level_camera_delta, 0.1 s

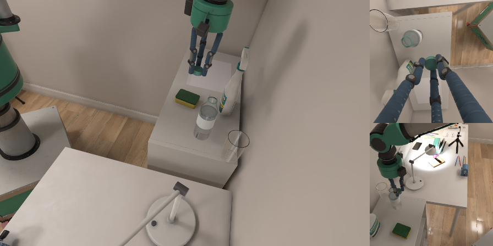R 97 367 563, 0 100 1, -90 0 -44, 32. Camera 619, 11 74 66, 99 -15 0

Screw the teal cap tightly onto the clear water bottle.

R532483466499461500468
